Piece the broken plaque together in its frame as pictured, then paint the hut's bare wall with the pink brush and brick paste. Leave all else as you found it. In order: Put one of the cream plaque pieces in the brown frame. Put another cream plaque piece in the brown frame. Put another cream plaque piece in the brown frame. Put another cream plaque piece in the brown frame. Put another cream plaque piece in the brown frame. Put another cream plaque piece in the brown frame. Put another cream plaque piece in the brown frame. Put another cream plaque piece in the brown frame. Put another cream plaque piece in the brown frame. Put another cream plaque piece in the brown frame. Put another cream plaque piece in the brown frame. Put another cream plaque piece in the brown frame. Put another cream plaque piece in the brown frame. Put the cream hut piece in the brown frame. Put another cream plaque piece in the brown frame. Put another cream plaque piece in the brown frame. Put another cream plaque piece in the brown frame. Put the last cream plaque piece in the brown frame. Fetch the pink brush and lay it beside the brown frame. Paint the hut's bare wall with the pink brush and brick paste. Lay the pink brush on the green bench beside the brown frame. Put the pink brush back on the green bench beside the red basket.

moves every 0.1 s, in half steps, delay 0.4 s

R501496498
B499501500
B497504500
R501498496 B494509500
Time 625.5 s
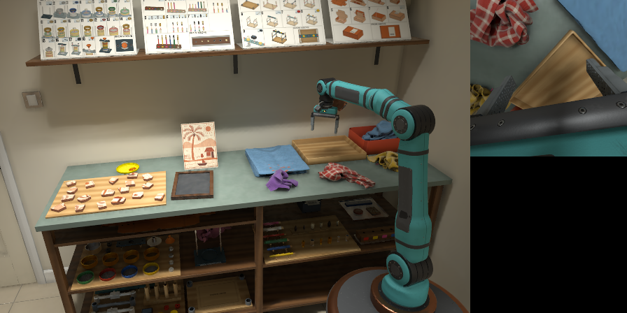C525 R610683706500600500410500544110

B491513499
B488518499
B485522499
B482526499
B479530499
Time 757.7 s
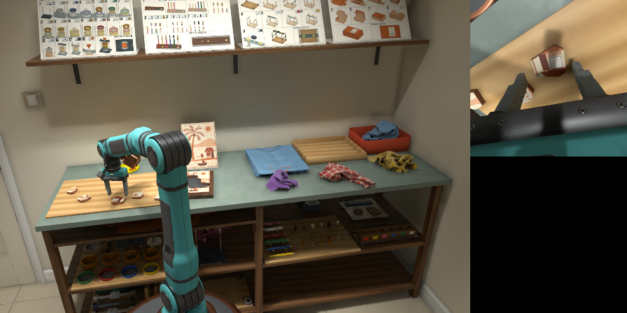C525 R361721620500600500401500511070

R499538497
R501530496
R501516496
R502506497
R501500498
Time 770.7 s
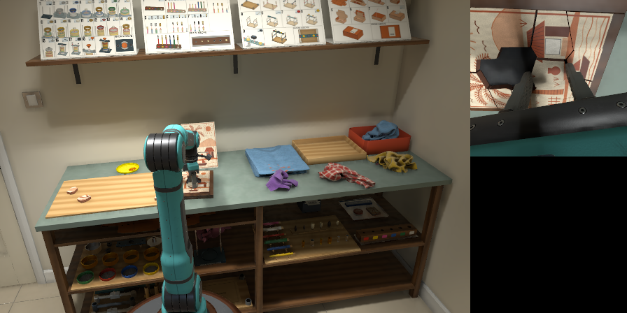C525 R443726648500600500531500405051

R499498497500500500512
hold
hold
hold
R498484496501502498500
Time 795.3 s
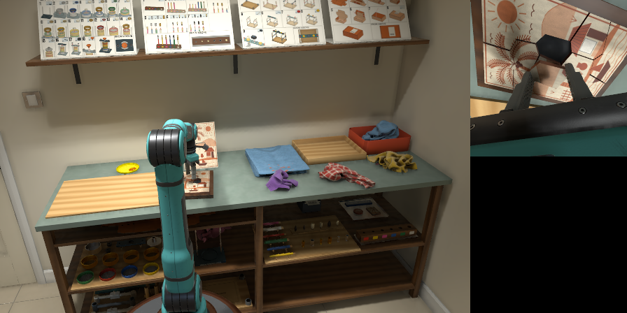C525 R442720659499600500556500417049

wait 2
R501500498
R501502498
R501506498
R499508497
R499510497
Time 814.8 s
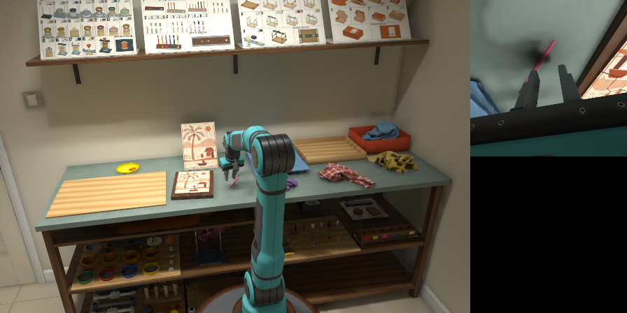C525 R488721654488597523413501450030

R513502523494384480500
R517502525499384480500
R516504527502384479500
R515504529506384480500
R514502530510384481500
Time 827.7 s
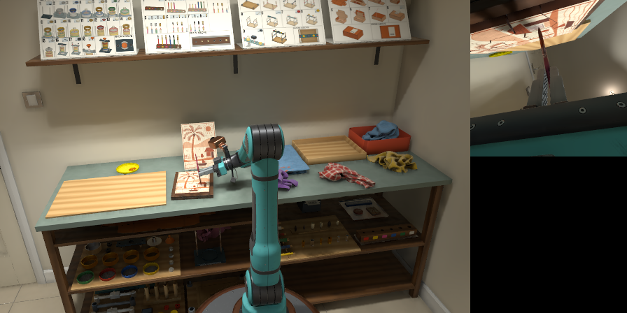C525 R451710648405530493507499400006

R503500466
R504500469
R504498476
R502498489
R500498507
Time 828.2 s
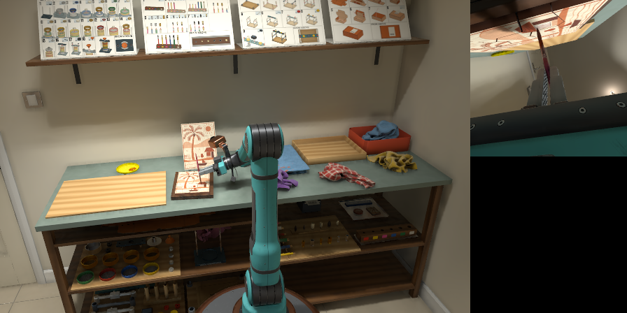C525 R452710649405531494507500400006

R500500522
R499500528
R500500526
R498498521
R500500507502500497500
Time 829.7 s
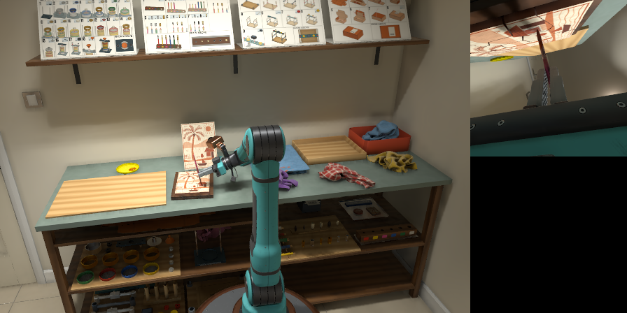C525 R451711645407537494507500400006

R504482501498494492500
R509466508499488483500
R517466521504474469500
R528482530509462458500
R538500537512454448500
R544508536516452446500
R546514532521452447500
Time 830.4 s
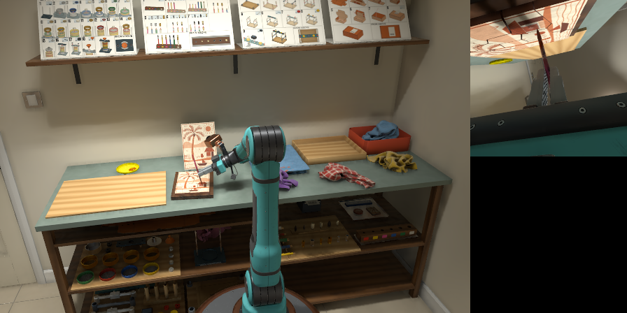C525 R452707646411544490511500401006

R550516530524452449500
R556518527528452449500
R560520525532450451500
R565522526537450455500
R569526526540450457500
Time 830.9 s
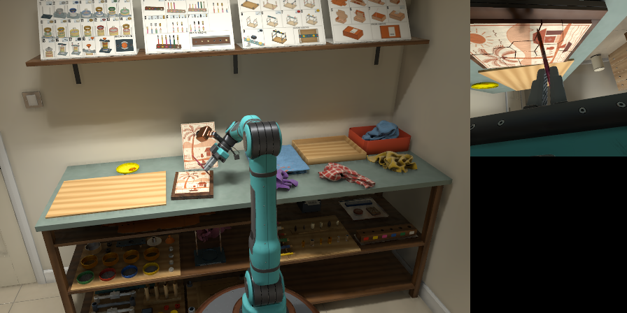C525 R459708653438573472542500409006

R575526528545452460500
R578528530547452464500
R583528533550450468500
R585534534550452471500
R574550529544460476500
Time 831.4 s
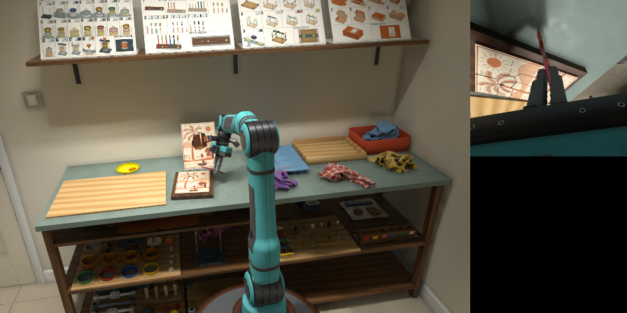C525 R473714660479595478573500431006

R555566522534470484500
R531566511520482492500
R515550503
R504526498
hold
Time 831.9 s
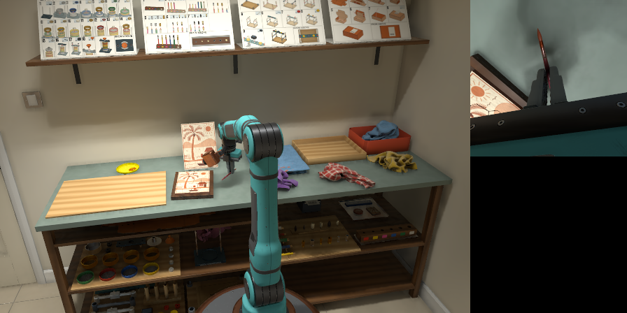C525 R491722668505599512593500462006

hold
hold
hold
hold
R501498498500500500520
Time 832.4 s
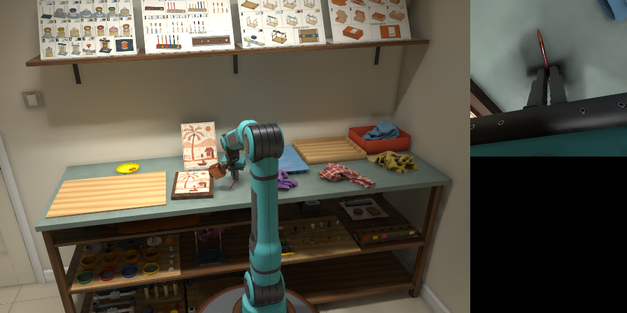C525 R495732670507598521595500469006

hold
hold
hold
R501486496500502500500
R500464493500508500500
R498450484496532502500
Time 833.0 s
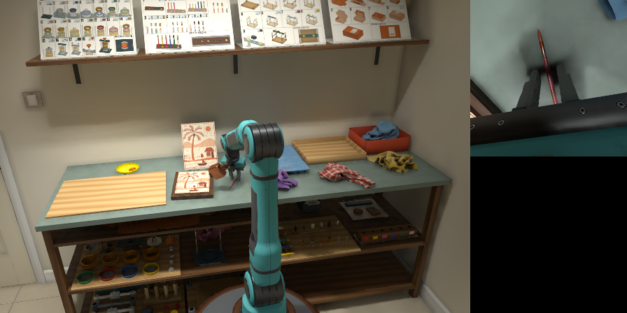C525 R495732670507598521595500469026

R494454472490568508500
R491470463485598512500
R488482456484612513500
R486488455486616517500
R484490456490616519500
R484492459494616520500
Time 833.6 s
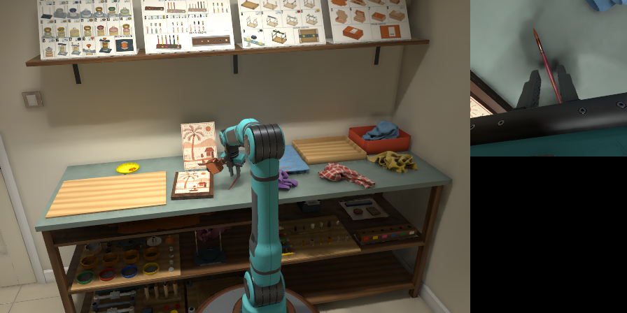C525 R494725668509598517588500452026

R483492460497616522500
R485492461502616523500
R484490463507616522500
R485490469512614522500
R484492470516610523500
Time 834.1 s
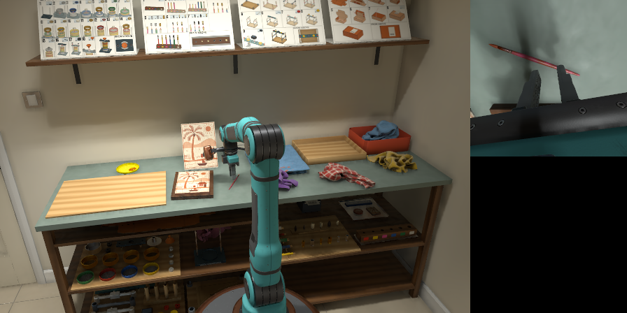C525 R491723659503600501518500402026

R488494475523602523500
R490496479532594521500
R493498481537584520500
R495500485541574515500
R498500489541564510500
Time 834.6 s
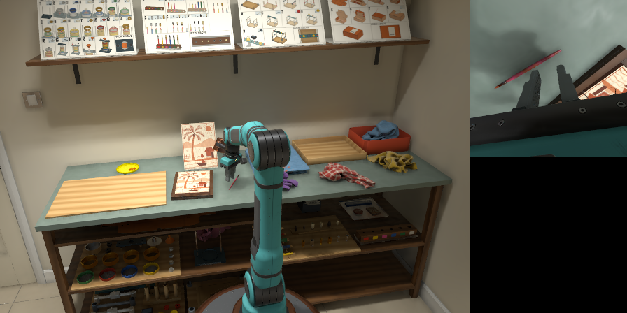C525 R488721652489599510434500425026

R498500492540554505500
R500498493538546504500
R501498491536542500500
R501500491534540499500
R501500491534540496500
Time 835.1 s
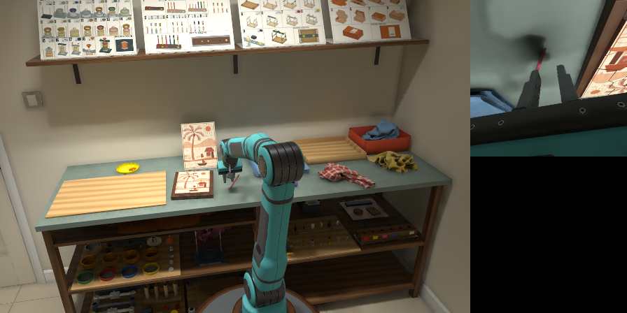C525 R486722648494588546401501486026

R503498492532536495500
R502496494528530494500
R501496496519522496500
hold
hold
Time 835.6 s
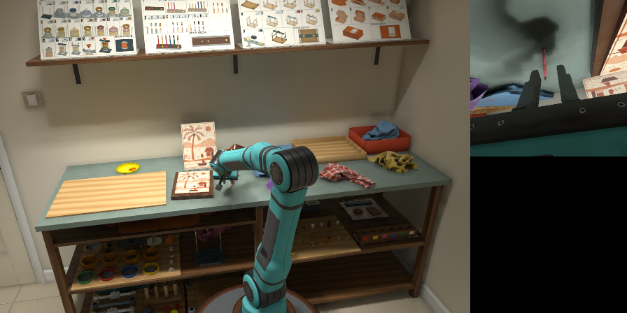C525 R487722646513572568402501518026

R501498498
hold
hold
R505520510500500500493
R509540523
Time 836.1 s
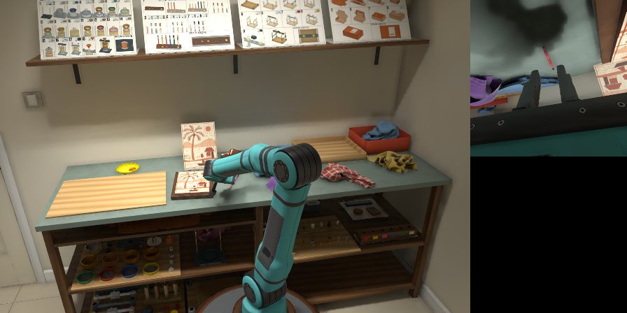C525 R487722646523564573405500530026

R509550530
R507540526
R505522515
R502508504
hold
hold
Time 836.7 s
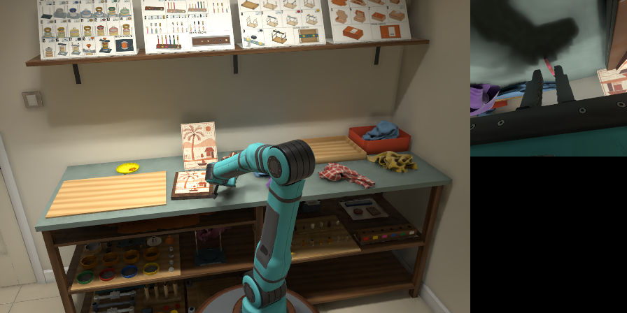C525 R488728650523565573405500530019

R499498497500500500481
hold
hold
hold
hold
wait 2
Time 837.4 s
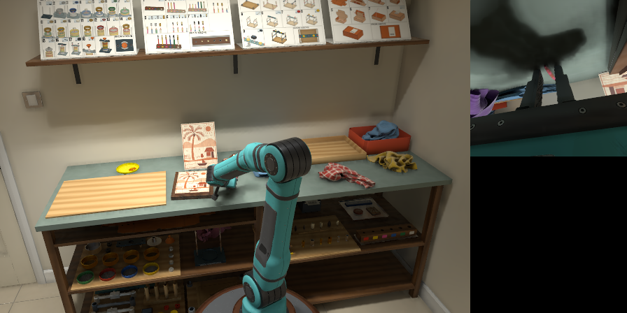C525 R489731651523565573405500531019

hold
R501486498
R501466498
R501438498
R499412497
R498396499
R498394499
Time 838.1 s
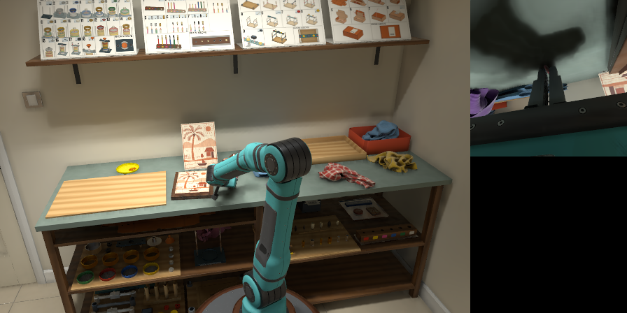C525 R489729651523565573405500530004

R501408498
R501432498
R501458498
hold
hold
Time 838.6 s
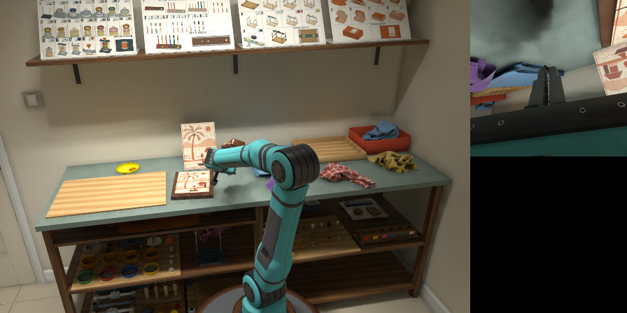C525 R488710651523565573405500530004

hold
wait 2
R521498504500504500500
R549498513500508500500
R584498522500514500500
R607498527501518498500
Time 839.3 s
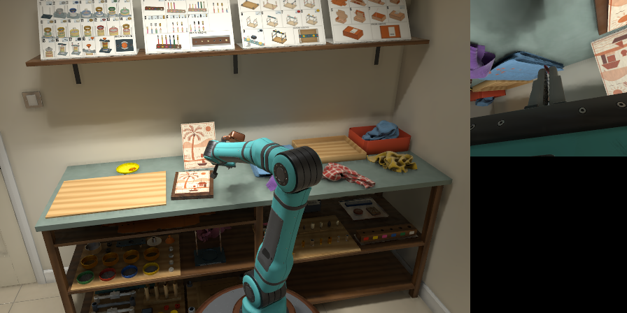C525 R489703651523565573405500530004

R622496530501522498500
R625496532501522498500
R627496533501522498500
R627496533501522498500
R628496531501522498500
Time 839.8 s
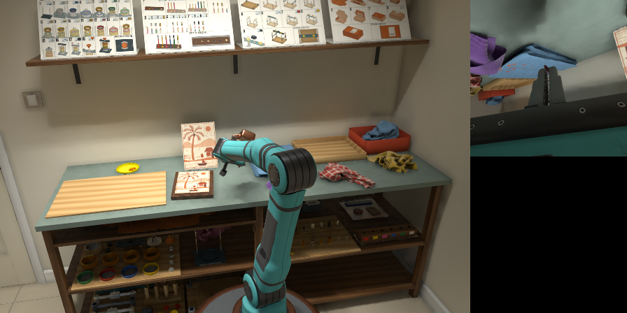C525 R504703656529565570408500538004

R626496530501522498500
R628498531501524498500
R628498531501524498500
R627498533499522497500
R626496530499522497500
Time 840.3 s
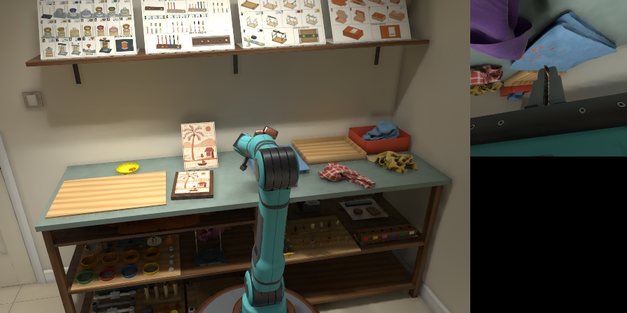C525 R532703664540565565415499553004

R626496530501522498500
R628494531501522498500
R627496533501522498500
R627496533499522497500
R625496532499522497500
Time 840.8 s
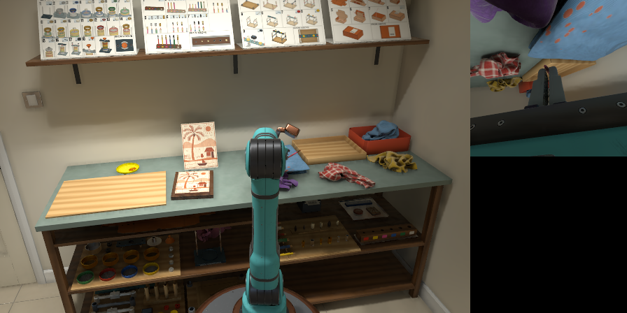C525 R560703672550565557425500566004

R626496530501522498500
R626498530501522498500
R626496530501522498500
R625496532499522497500
R625496532501522498500
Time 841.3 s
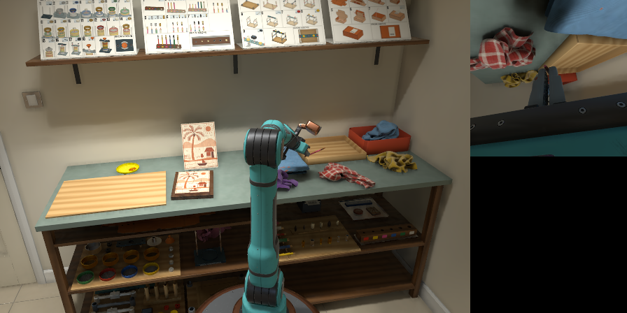C525 R591703680560565547438500578004

R625496532501522498500
R625496532501522498500
R626496530499522497500
R625498532499522497500
R625496532501522498500
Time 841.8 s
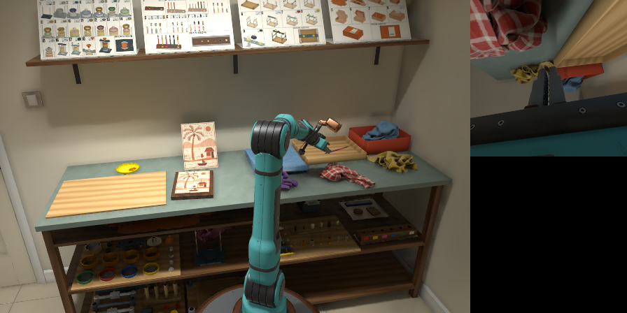C525 R619703688566565537452500588004

R623496531501522498500
R623498531501522498500
R621502531499522497500
R619512530501520498500
R611524527501516498500
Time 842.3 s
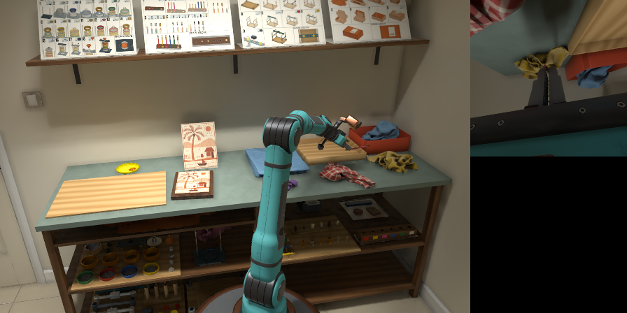C525 R645703695571565526466500594004

R601542521501512498500
R589558518499508497500
R575572513
R563580510
R552578508501502498500
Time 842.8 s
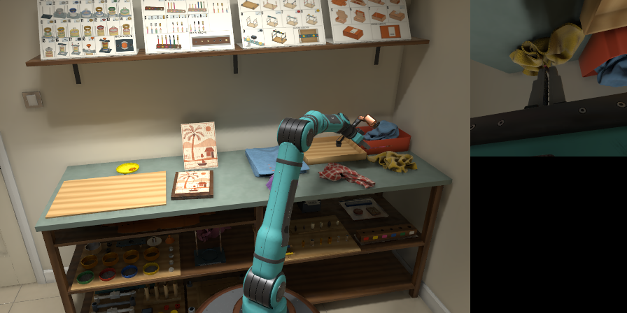C525 R672706702575565515480500598004

R544572505
R531556504
R515538503
R504516501
hold
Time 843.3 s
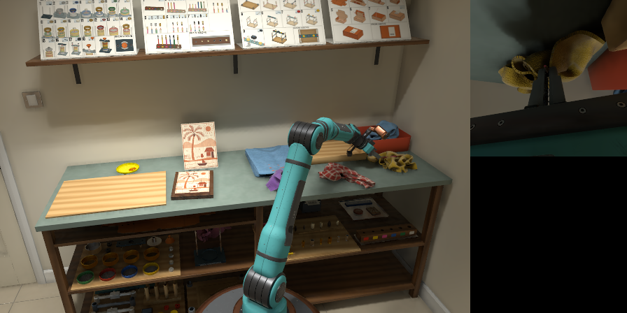C525 R687723705576564513483500599004

R498500499
hold
hold
hold
hold
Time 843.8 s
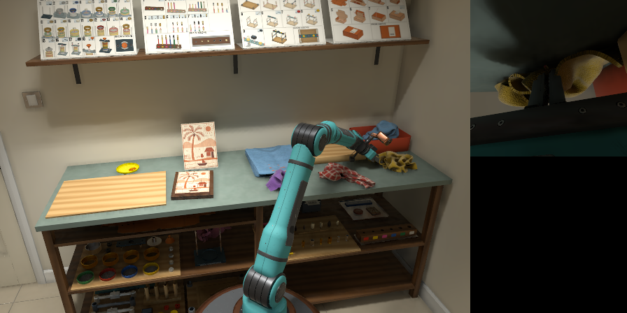C525 R691730706576564513483500599004

hold
R496494499
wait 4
R498498499500500500540
R498498499500500500540
R498498499500500500527
hold
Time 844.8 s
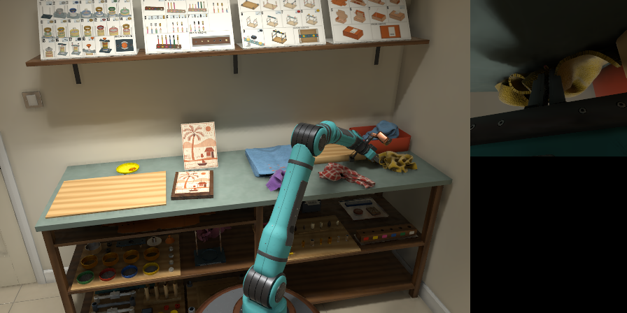C525 R690730706576564513483500599004

R494486498
R485466497
R468440494
R451420492499500502500
R431412488501500503500
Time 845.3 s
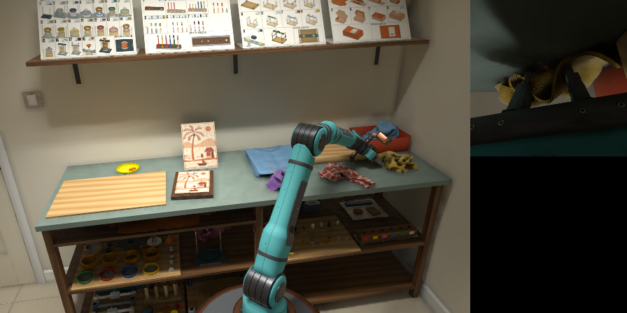C525 R690730706576564513483500599045

R418416487499500504500
R407420485500500507500
R401424483499500509500
R398428484499500509500
R398428484497500508500
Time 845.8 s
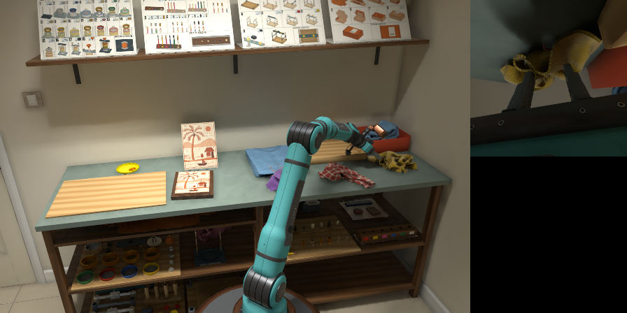C525 R681716704575565513483500599045

R398428484497500508500
R399426482499500509500
R401430483499500509500
R406432484499500509500
R421442486497500508500
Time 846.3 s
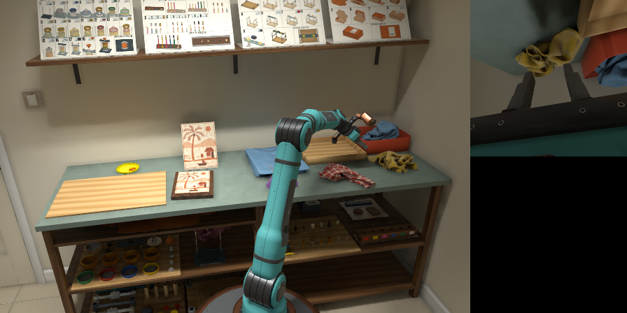C525 R659700701571569512483500599045

R442458490498500506500
R466474494499500504500
R483488496
hold
hold
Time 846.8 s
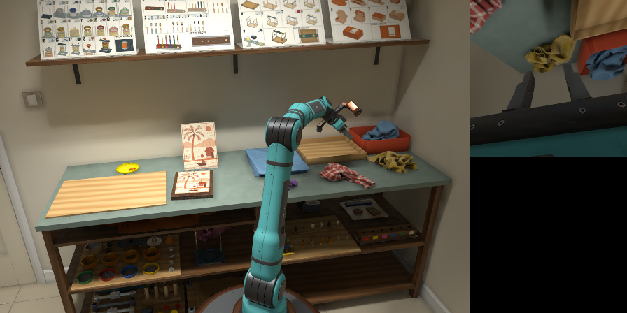C525 R640687697567573511483500599045

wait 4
R501498498
hold
hold
R499496497
hold
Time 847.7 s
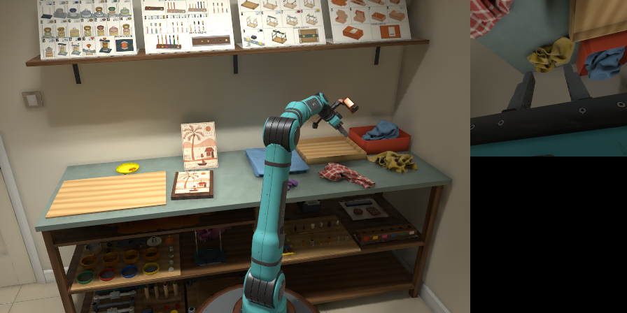C525 R635684697566574511483500599045

hold
hold
hold
hold
hold
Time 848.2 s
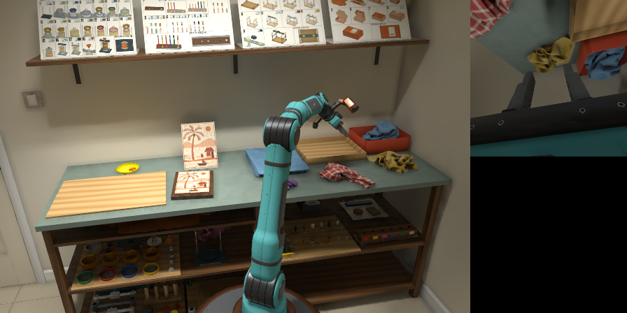C525 R636683696566574511483500599045

hold
hold
hold
hold
hold
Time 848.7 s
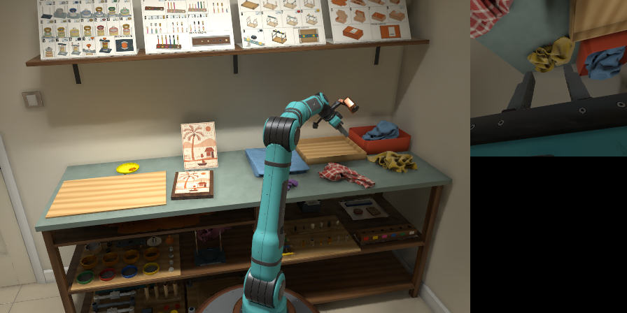C525 R636683697566574511483500599045

done
